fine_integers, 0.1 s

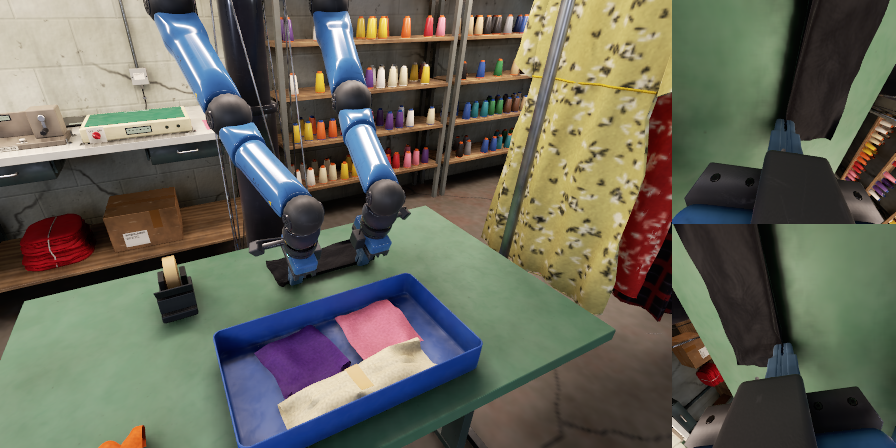R 560 -91 22, -39 0 -92, 92 0 -39, 2. L 561 84 22, -39 0 -92, -92 0 39, 2. Base. Camera 1225 -290 548, -79 36 -49, 42 91 -1
56015,-9095,2191,-20026,-19946,4040,174,56066,8423,2207,19963,-20027,-4091,189,0,0,0

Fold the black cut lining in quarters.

55826,-9069,2354,-20055,-19972,4007,1174,55888,8450,2387,20006,-20073,-4002,1189,7,3,0
